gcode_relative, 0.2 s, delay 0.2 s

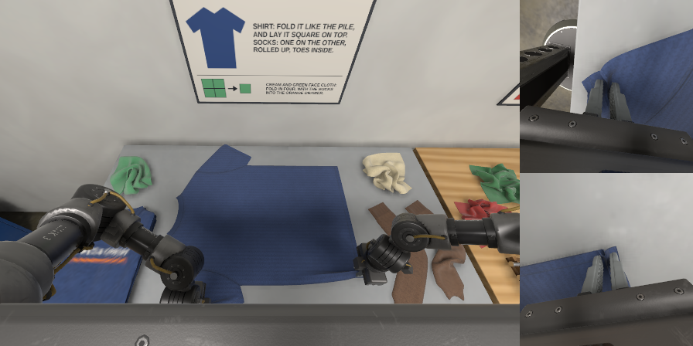R 283 -332 834, 0 0 -100, -100 1 0, 13. L 176 181 834, 0 0 -100, 100 -1 0, 12. Base. Head 0 54. Camera 121 0 1622, 58 0 -81, 0 -100 0

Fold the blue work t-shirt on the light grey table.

T1 G91 G1 X3.5 Y-0.1 Z0.0 A-0.1 B0.2 C0.0 S6.8
T2 G91 G1 X2.2 Y-0.1 Z0.0 A0.0 B0.0 C0.0 S6.2
